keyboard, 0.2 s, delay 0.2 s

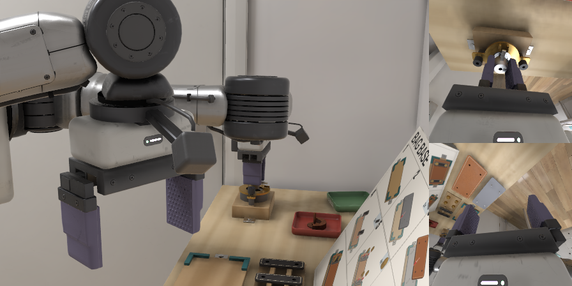R -68 205 481, 0 100 0, -73 0 -68, 94. L 86 397 1227, 0 100 0, -27 0 -96, 24. Base. Camera 473, 0 25 97, 100 0 0

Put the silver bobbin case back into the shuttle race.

L> f4 x24
